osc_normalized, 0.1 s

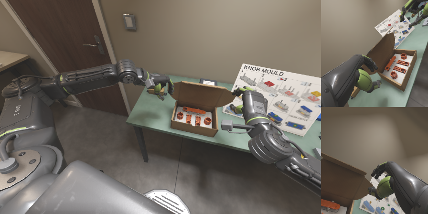R 525 -100 1082, 71 24 -66, 68 0 73, 34, tips 15 23 124, 24 71 125, 6 71 125, -10 40 66, -22 39 60. L 492 179 1036, 13 -26 -96, -88 42 -23, 34, tips 15 -22 124, 24 -71 126, 6 -72 125, -10 -41 65, -22 -39 59. Base. Head 24 48. Camera 94 33 1421, 61 27 -74, 41 -91 0

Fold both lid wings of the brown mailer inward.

[0.102, -0.044, 0.001, 0.004, 0.177, 0.000, 0.30, 0.000, 0.000, 0.000, 0.000, 0.000, 0.000, 0.000, 0.000, 0.000, 0.000, 0.000, 0.000, 0.000, 0.000, 0.000, 0.072, 0.033, 0.057, -0.016, 0.052, 0.175, 0.29, 0.000, 0.000, 0.000, 0.000, 0.000, 0.000, 0.000, 0.000, 0.000, 0.000, 0.000, 0.000, 0.000, 0.000, 0.000, 0.000, 0.000, 0.000, 0.000, 0.000]
